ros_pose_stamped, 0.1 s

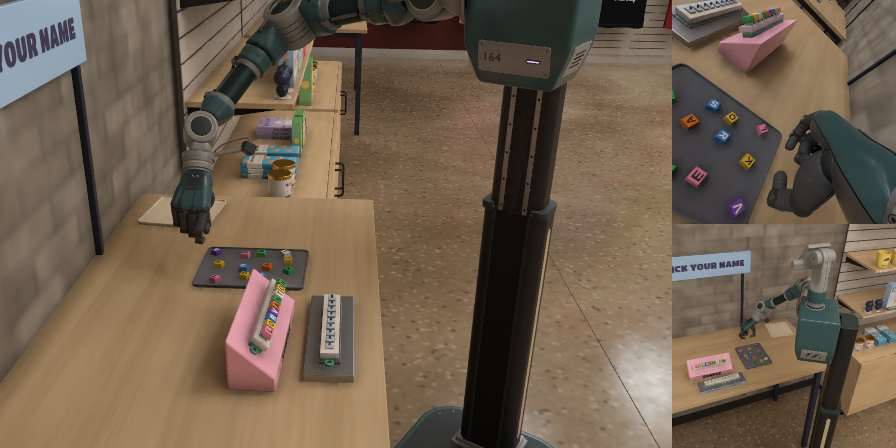R 409 -478 65, 0 0 -100, 84 54 0, 17, tips 17 25 107, 17 69 107, 7 43 74, -10 40 66, -21 39 60. Base. Camera 1329 456 678, -76 -51 -41, -56 83 2
pose: {position: {x: 0.4091, y: -0.4782, z: 0.0646}, orientation: {x: -0.479, y: -0.878, z: -0.001, w: 0.000}}
gripper: {position: 0.0167}
thumb: {thumb_x: 0.0168, thumb_y: 0.0246, thumb_z: 0.1066}
index: {index_x: 0.0171, index_y: 0.0692, index_z: 0.1074}
middle: {middle_x: 0.0066, middle_y: 0.0435, middle_z: 0.0739}
ring: {ring_x: -0.0099, ring_y: 0.0401, ring_z: 0.0658}
little: {little_x: -0.0215, little_y: 0.0388, little_z: 0.0596}
base: {forward: 0.0000, left: 0.0000, turn_left: 0.000}

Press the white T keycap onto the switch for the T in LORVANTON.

pose: {position: {x: 0.4089, y: -0.4782, z: 0.0647}, orientation: {x: -0.479, y: -0.878, z: 0.000, w: 0.000}}
gripper: {position: 0.0166}
thumb: {thumb_x: 0.0167, thumb_y: 0.0247, thumb_z: 0.1066}
index: {index_x: 0.0179, index_y: 0.0693, index_z: 0.1074}
middle: {middle_x: 0.0066, middle_y: 0.0438, middle_z: 0.0735}
ring: {ring_x: -0.0100, ring_y: 0.0401, ring_z: 0.0654}
little: {little_x: -0.0213, little_y: 0.0388, little_z: 0.0598}
base: {forward: 0.0001, left: 0.0000, turn_left: 0.000}
